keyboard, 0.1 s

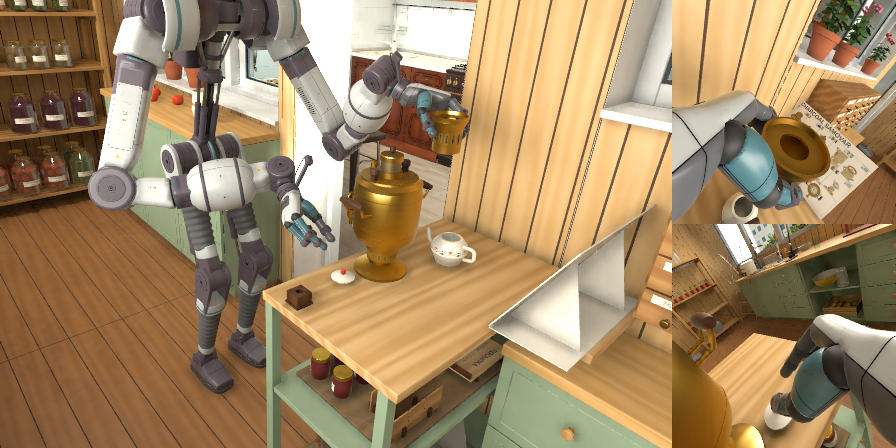R 1 603 1159, 75 57 -32, -39 0 -92, 14, tips 21 34 153, 23 82 155, 9 54 93. L 308 325 1275, 25 57 -78, -95 1 -30, 67, tips 21 -14 153, 33 -100 154, 9 -102 154. Base. Camera 708, 2 43 90, 100 -5 0

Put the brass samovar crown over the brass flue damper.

R> x1 L> a18 r7 s8 e1 x15
